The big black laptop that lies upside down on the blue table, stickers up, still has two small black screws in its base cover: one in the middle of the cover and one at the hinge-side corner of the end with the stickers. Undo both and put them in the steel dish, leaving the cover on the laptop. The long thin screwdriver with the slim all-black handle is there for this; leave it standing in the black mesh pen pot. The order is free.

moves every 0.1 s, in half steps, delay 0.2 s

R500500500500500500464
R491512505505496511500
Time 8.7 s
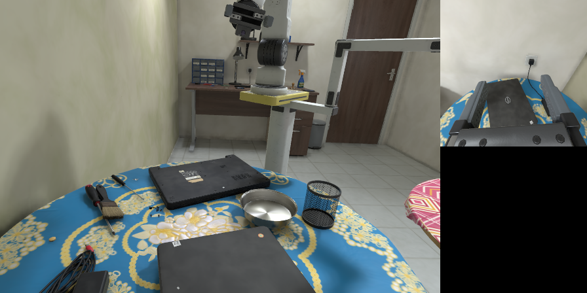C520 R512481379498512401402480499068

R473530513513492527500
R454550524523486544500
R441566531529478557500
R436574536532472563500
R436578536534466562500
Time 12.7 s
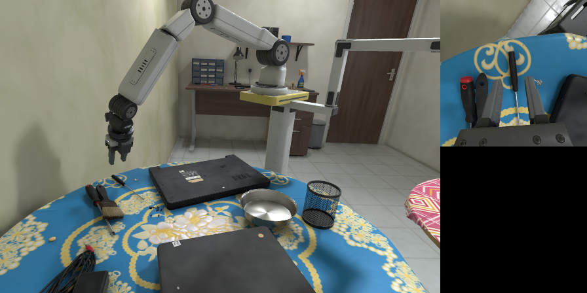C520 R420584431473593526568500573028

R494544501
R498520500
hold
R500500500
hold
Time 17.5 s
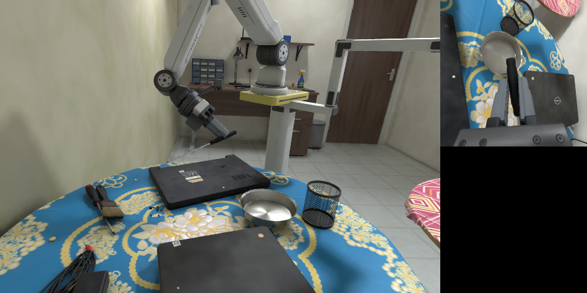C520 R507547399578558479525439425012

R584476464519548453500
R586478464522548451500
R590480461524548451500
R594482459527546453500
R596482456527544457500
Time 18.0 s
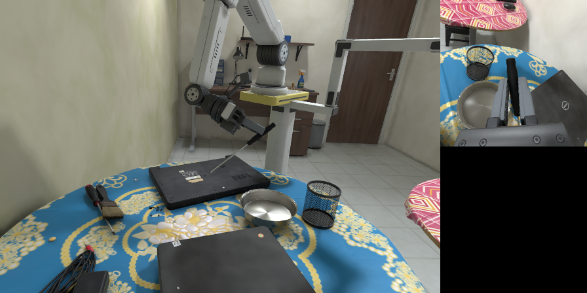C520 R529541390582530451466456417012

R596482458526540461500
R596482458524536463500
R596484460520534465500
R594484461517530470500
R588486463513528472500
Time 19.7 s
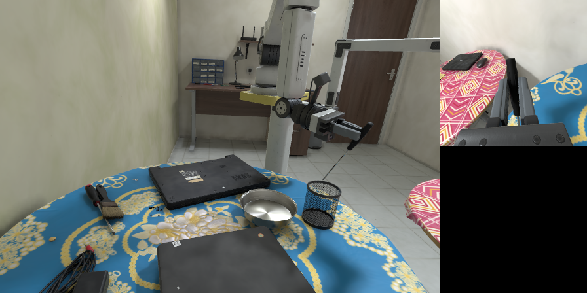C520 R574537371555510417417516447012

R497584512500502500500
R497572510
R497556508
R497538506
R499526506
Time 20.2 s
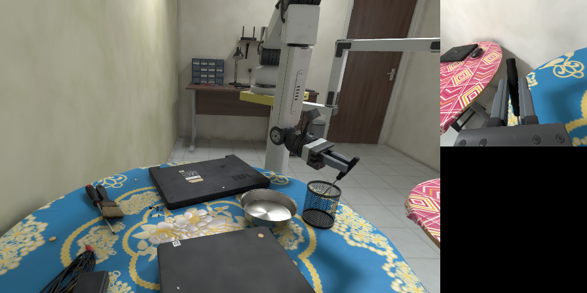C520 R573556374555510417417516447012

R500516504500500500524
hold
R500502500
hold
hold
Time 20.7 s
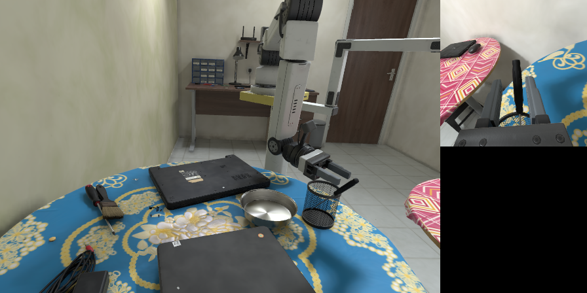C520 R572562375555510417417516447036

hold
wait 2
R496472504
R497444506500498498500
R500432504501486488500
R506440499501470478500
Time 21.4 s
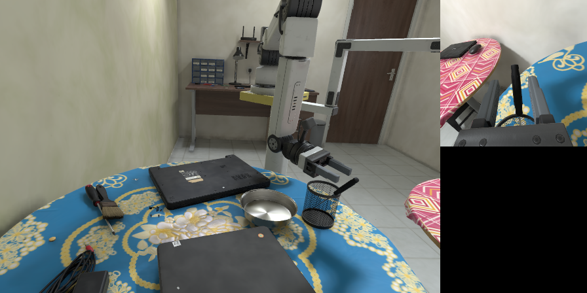C520 R572558376555510417417516447036

R509458495503460473500
R513474492503454475500
R513486492502452482500
R511494495500450486500
R512498497501450492500
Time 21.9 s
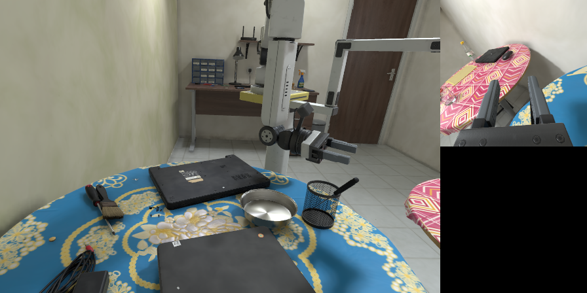C520 R574547375578499437441531426036

R510500497502450498500
R510500499500450504500
R510502499499450508500
R510504499499450512500
R508506497500452516500
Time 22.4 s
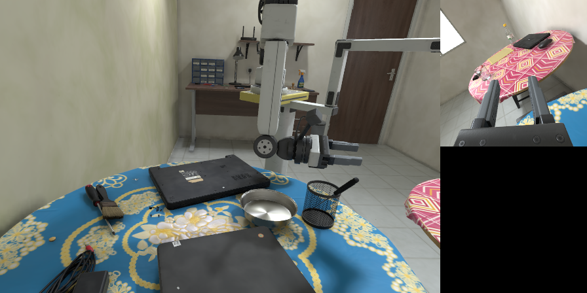C520 R577546374598498482484533407036

R506506497498454518500
R504508498499454522500
R504508498499456526500
R504508498500458530500
R502508498498462532500
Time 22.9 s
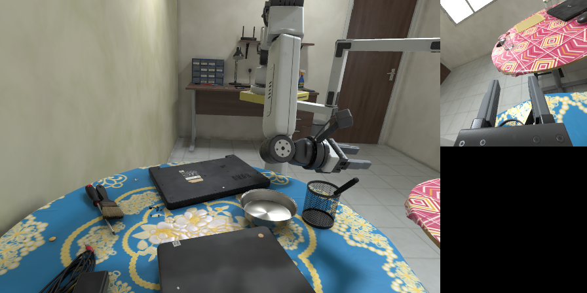C520 R578548373596516524517533407036

R502510496498462532500
R502508496498464534500
R500508496498466536500
R497508494497468539500
R497510492497470541500
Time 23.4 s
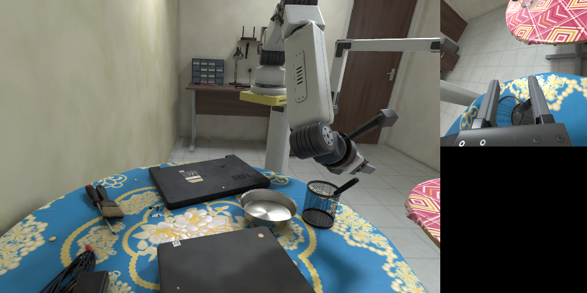C520 R579550372577541550535539415036

R499508492495472543500
R497508492495474543500
R497508490493476545500
R497508490493476545500
R497506490493478545500
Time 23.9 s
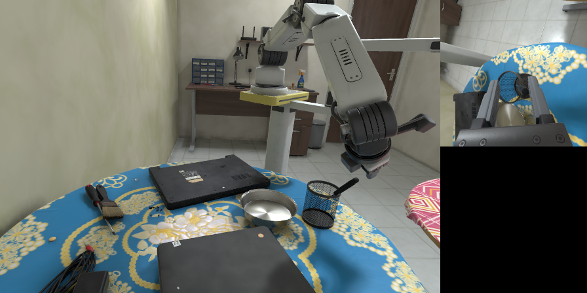C520 R578553370537567564538551423036

R495506491491478545500
R495504489490480548500
R497504488489482546500
R497502490490486537500
R497502492491488527500
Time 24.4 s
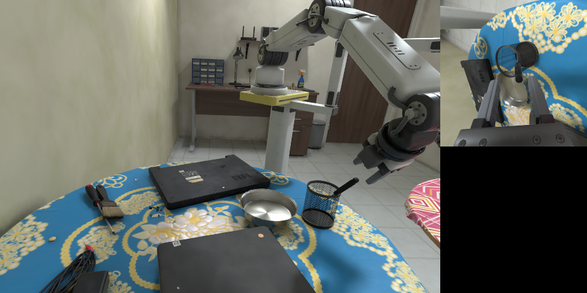C520 R577554367498579562530559425036

R497500494496494515500
hold
R500500500500500500500
hold
hold
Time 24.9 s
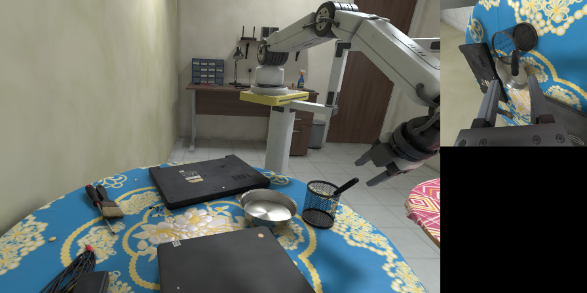C520 R576554366481580557525560424036

R500504502504480485496
R500506504511460471500
R499508506515440456500
R499510506518428448500
R499510506517420444500
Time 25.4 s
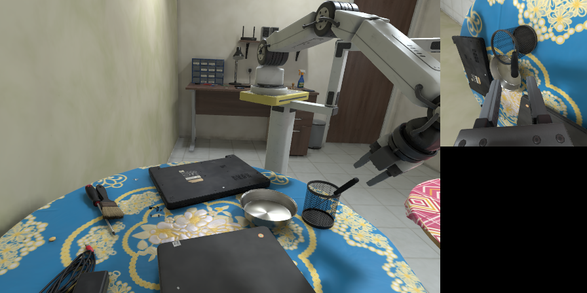C520 R576555367481580557547559434032

R499510508519420443500
R499510508519420441500
R497514508519420441500
R495520513516426448500
R492530521515438456500
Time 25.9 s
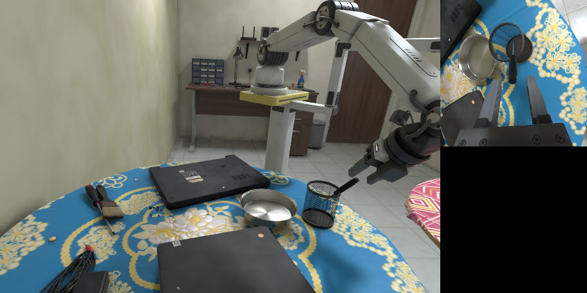C520 R576558369481580557598521503032

R490544531509464473500
R486554538503486490500
R488548536
R491536527
R496522515
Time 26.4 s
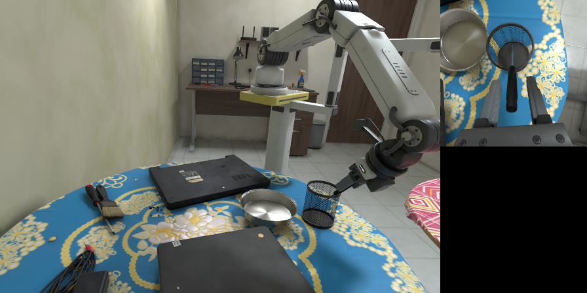C520 R573568376481580557595500532032

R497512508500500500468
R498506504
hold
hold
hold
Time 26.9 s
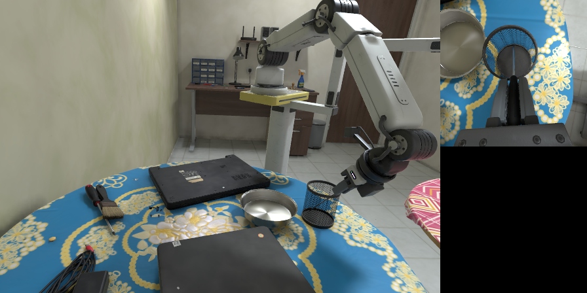C520 R572572379481580557595500532012

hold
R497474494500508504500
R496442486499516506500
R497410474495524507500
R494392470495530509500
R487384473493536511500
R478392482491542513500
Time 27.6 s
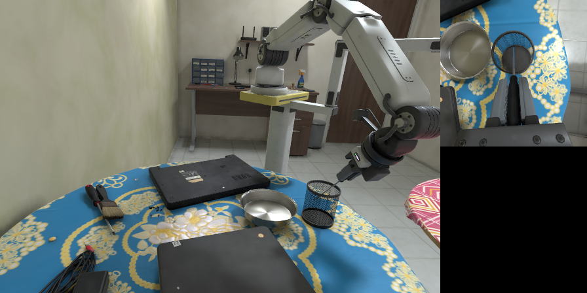C520 R572559375485581557598504520013

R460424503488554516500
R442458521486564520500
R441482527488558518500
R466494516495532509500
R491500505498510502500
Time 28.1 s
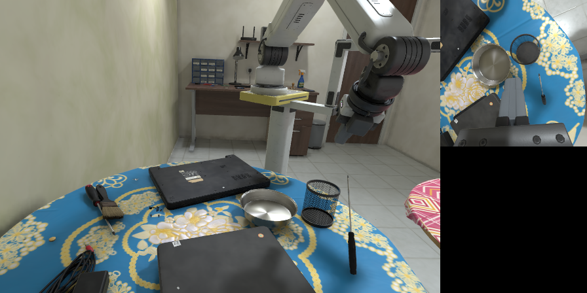C520 R561538376500586552593518469000

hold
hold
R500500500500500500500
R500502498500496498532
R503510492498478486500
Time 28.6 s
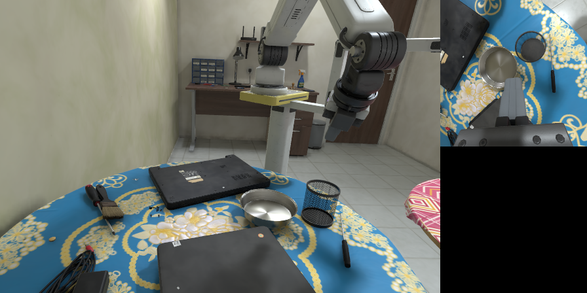C520 R559538376502586551592519465000

R504522485497456472500
R507532477495436460500
R509538471494422452500
R511540471494416448500
R511542471492414449500
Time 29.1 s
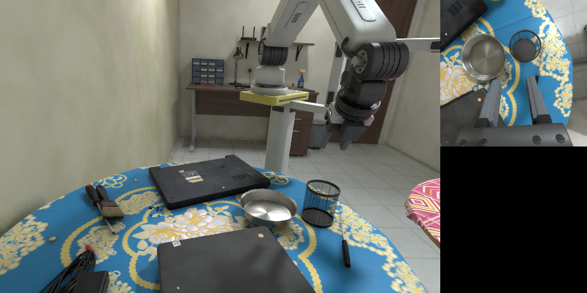C520 R560543373503587550600497498032

R509542471490414449500
R508542469490414451500
R508540469488414451500
R511540471488414451500
R511540471486414453500
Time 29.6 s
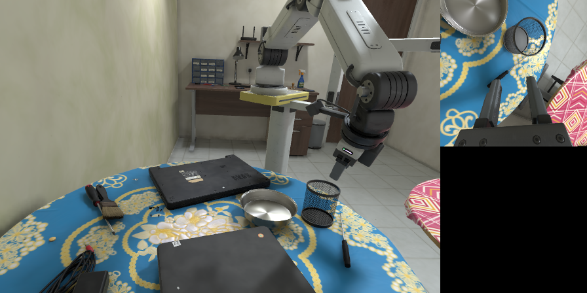C520 R563554365505588547563461567032

R510542469487412455500
R510540469485412455500
R509540471485412455500
R509540471483412456500
R508542469481412458500
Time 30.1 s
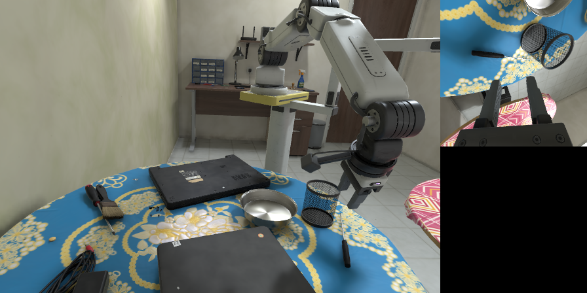C520 R566564357508591541480461590032

R510540469481412460500
R509538471482416464500
R507532477483430472500
R506522483485450480500
R503510490493474489500
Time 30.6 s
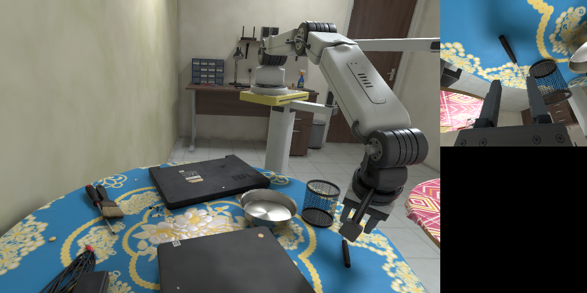C520 R568575349511593534414492550032

hold
R500500500500498500500
hold
R500500500500500500496
R503512508
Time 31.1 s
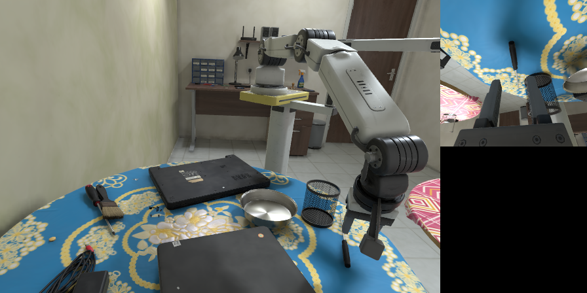C520 R568577348512594532406500535032

R508530519
R514550533
R515564541
R513568539
R509562527
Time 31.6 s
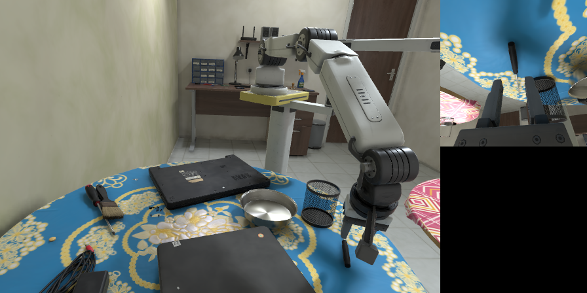C520 R571586353512594532406500535028

R506550513
R503536506
R502520502
R500508500
R500502500
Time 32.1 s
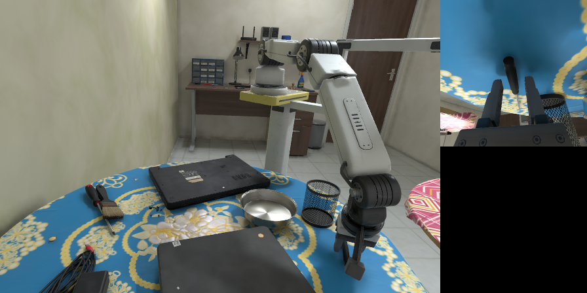C520 R572597357512594532406500535028

hold
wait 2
R500504500
R500508500
R500512500
R500510500
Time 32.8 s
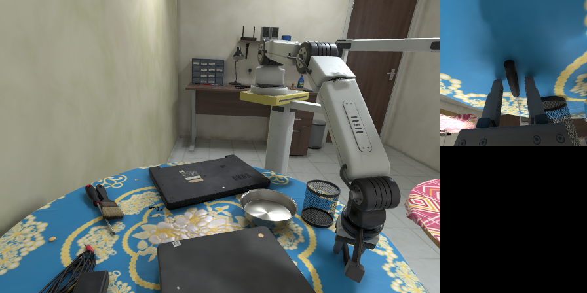C520 R572598357512594532406500535028

R500500500
hold
hold
hold
hold
hold
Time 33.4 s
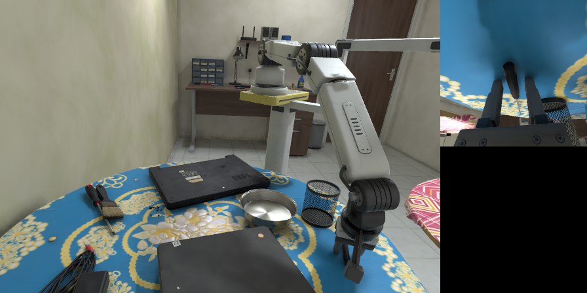C520 R572599357512594532406500535028

R500498500
R500496500500500500472
hold
hold
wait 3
R500472500
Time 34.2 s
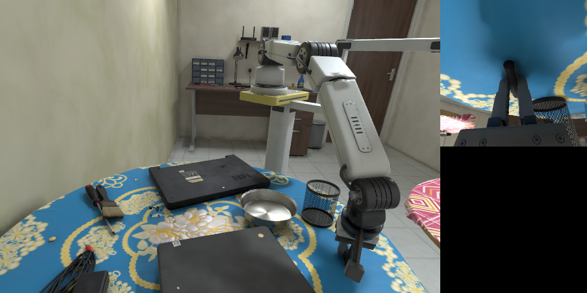C520 R572598357512594532406500535011

R500440500
R496406500500504504500
R486392504501508510500
R463390508503518526500
R441398515503530540500
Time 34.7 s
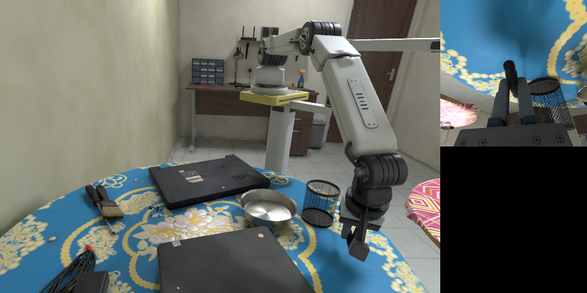C520 R571582358510594532407497538011

R432406522502542550500
R437414526503546556500
R449424530505550558500
R462434535505550558500
R474444535503550558500
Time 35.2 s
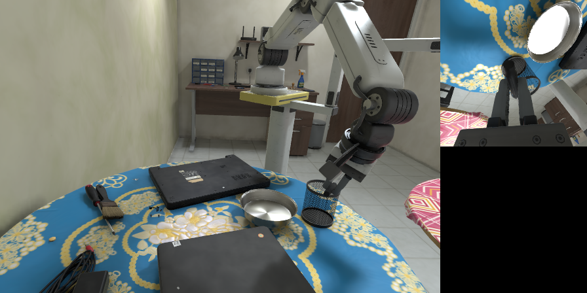C520 R557560362484592535431465563011

R482450536503548558500
R488454536501546558500
R490458535499544561500
R492460535495540563500
R492460533495536561500
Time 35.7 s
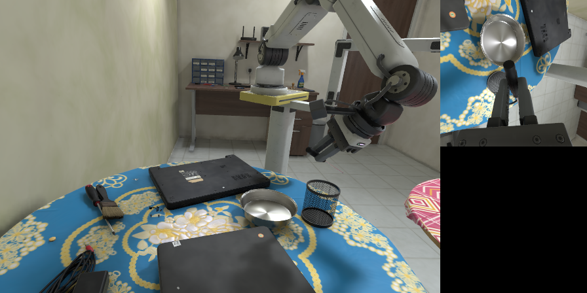C520 R551546372458576549488442581011

R495466527494528551500
R496476519495520539500
R499488510497510523500
hold
hold
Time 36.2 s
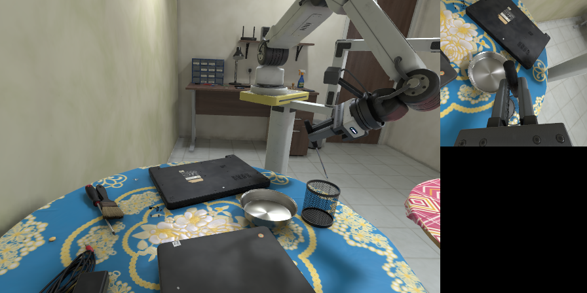C520 R550537379441555559535452580011

hold
R504520504502504502500
R511540507502506504500
R517560510501508508500
R522572512499508510500
R522576514499508510500
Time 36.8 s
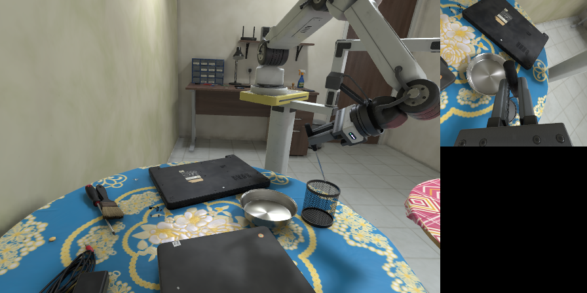C520 R551541379441553561538452579011

R520570512499506508500
R515556508498504504500
R509542505
R506528503
R504518504500500500525
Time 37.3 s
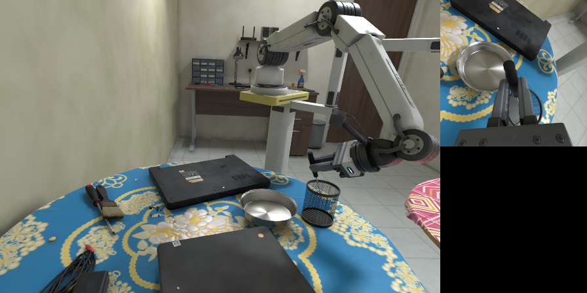C520 R556558382441549564546455577011

R502508502
R500504500
hold
hold
hold
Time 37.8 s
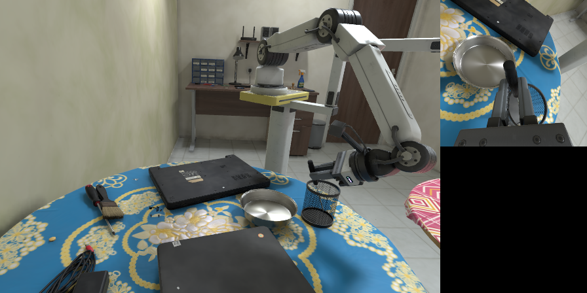C520 R557563383441550564546456577028

hold
hold
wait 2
R504470496
R505442493500504498500
R501440494494514485500
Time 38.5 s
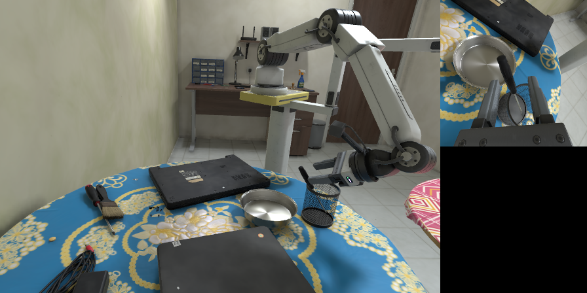C520 R557563383441550564546455577036

R494460499491524471500
R488480499488532465500
R488494501486536463500
R488500501484536466500
R488502501484538468500
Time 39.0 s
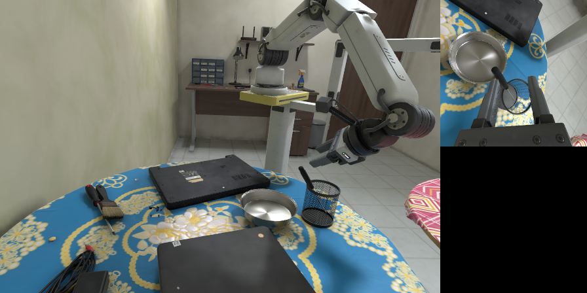C520 R556552382465564569550451571036

R486504500484540470500
R486506500483540472500
R486506500483542474500
R486506498483544474500
R483506496483546476500
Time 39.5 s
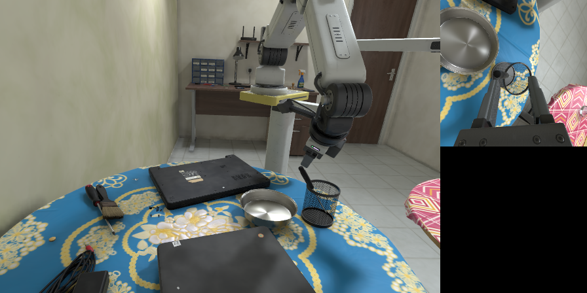C520 R552553382508578562559446560036

R481506496482548480500
R481504496482552482500
R481504494484552484500
R483504496489542489500
R486502498491532493500
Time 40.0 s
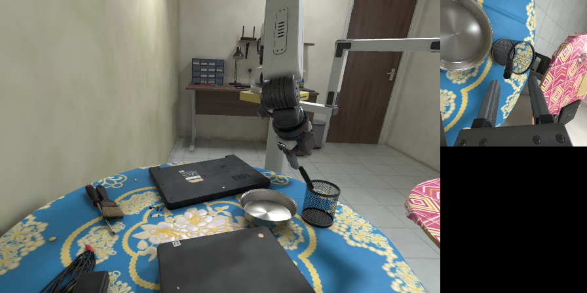C520 R548554381546581537570441540036

R492502499
R496500498498506498500
hold
hold
hold
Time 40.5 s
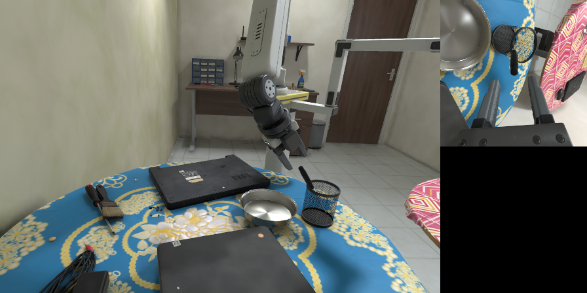C520 R545555381556580522574440529036

R502502502515518506496
R504506502529540511500
R506508501542560517500
R506508501551572520500
R506508503555578524500
R506510503557580523500
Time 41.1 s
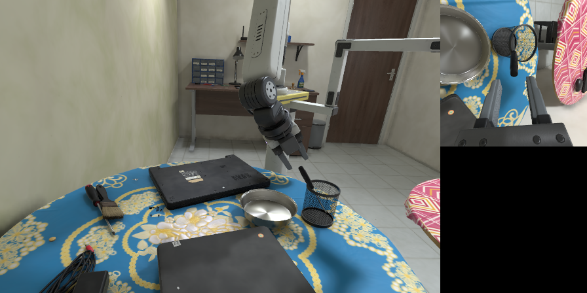C520 R546556381556580522582443499032

R508510503557580523500
R508512503555580522500
R513520507551574520500
R521530510542562517500
R532544512525536511500
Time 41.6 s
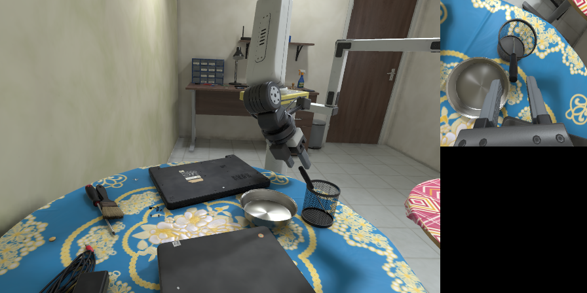C520 R548558382556580523561479424032

R538554516
R534550514
R525536509500500500500
R515522506
R508512503500500500468
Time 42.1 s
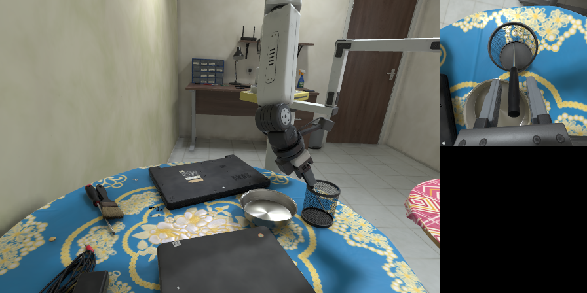C520 R556570385555580523538500407032

hold
hold
hold
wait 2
R494470499500504502500
R486438498502506504500
